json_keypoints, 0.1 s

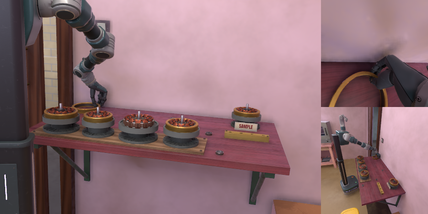R 675 -247 21, -2 4 -100, 58 -82 -4, 4, tips 15 36 124, 23 55 125, 6 56 124, -10 40 63, -21 39 57. Base. Camera -1195 -323 478, 96 -14 -24, -13 -99 4
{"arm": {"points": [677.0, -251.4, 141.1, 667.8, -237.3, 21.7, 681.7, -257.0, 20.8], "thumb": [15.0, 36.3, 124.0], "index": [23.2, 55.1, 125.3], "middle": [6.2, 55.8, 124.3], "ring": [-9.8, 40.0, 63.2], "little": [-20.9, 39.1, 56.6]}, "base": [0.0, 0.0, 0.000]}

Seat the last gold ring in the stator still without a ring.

{"arm": {"points": [685.2, -266.1, 161.2, 667.8, -240.9, 44.7, 679.2, -257.0, 41.2], "thumb": [17.5, 58.9, 114.8], "index": [20.8, 43.0, 120.1], "middle": [5.2, 46.0, 119.4], "ring": [-9.9, 40.0, 60.9], "little": [-20.5, 39.3, 54.5]}, "base": [0.0, -0.1, 0.000]}
